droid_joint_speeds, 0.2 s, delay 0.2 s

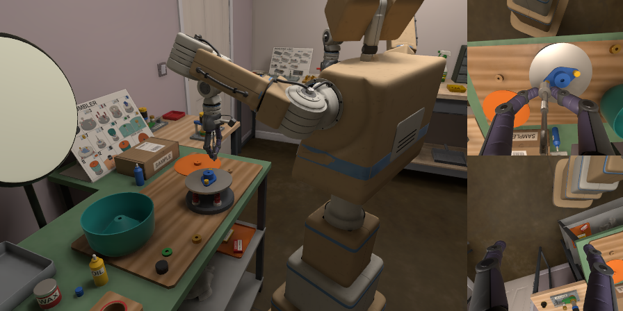R joints -23 137 37 121 -68 38 63, 318 -351 1156, 0 0 -100, 0 100 0, 126, tips 0 -74 146, 0 74 147. L joints 114 23 -115 98 -72 19 95, 409 211 1041, 0 0 -100, -38 93 0, 16, tips 0 16 146, 0 -16 146. Torso joints 578. Base. Camera -325 801 1495, 65 -61 -45, -69 -73 -1

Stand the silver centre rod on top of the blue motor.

[0.00, 0.00, 0.00, 0.00, 0.00, 0.00, 0.00, 0.00, 0.000, 0.000, 0.000, 0.000, 0.000, 0.000, 0.00, 0.00, 0.00, 0.01, 0.00, 0.00, 0.00, 0.99, 0.000, 0.000, 0.000, 0.000, 0.000, 0.000, 0.000, 0.038, -0.033, 0.26]
